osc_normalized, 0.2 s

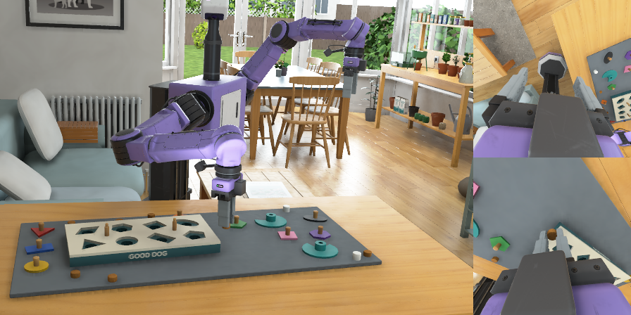R 354 -590 98, 2 0 -100, -4 -100 0, 19. L 530 94 367, 0 0 -100, 0 -100 0, 94. Base. Camera 851 -1923 658, -33 91 -26, 94 35 5

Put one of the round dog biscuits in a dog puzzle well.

[-0.184, -0.028, -0.016, -0.004, 0.001, -0.005, 0.66, 0.000, 0.000, 0.000, 0.000, 0.000, 0.000, -1.00, 0.000, 0.000, 0.000]
